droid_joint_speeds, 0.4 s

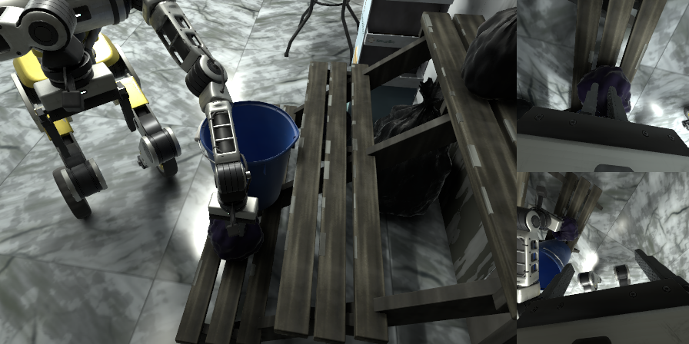R joints 107 21 -89 84 -74 99 -116, 463 -62 512, 0 0 -100, 0 -100 0, 110. L joints 60 7 -62 34 53 -79 -21, 569 144 162, -2 2 -100, -71 -70 0, 18. Torso joints 41. Camera 1031 -109 942, -56 39 -73, 58 82 0

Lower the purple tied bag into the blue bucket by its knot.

[0.00, 0.00, 0.00, 0.00, 0.00, 0.00, 0.00, 0.00, 0.05, 0.05, -0.08, 0.24, -0.04, -0.54, 0.18, 0.27, 0.000]
